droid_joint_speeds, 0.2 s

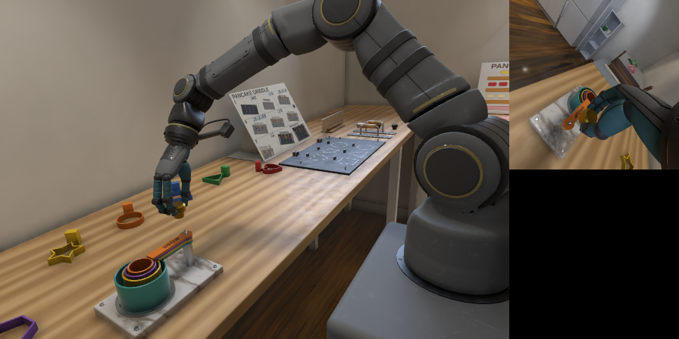R joints 17 36 26 84 24 66 -104, 496 120 1004, 0 0 -100, -14 99 0, 24, tips 13 21 104, 20 58 105, 6 58 105. Torso joints 587. Base. Camera 48 472 1254, 57 -76 -33, -81 -58 -7

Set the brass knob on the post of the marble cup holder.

[0.01, 0.12, 0.01, 0.05, -0.07, -0.05, -0.21, 0.89, 0.000, 0.000, 0.000, 0.000, 0.000, 0.000, 0.000, 0.000, 0.000, 0.000, 0.000, 0.000, 0.00]
